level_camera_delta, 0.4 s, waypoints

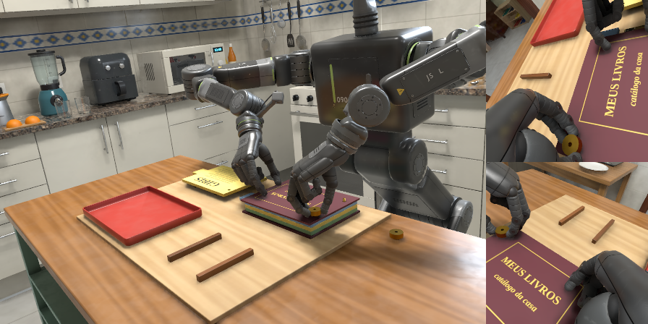R 24 339 923, 40 88 -25, -54 0 -84, 33, tips 15 14 124, 15 80 126, 6 44 74, -10 40 67, -22 39 60. L 103 336 761, 1 100 0, 99 -1 -14, 17, tips 15 -31 124, 24 -63 125, 6 -63 124, -10 -42 56, -22 -42 51. Base. Camera 395, -3 29 96, 99 12 0

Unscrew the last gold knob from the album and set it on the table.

R500505501500500501501t496499500i500500499m500500500r500500500l500500500 L499500500500446500485t502486495i499506498m500506498r500500500l500500500 B500500500
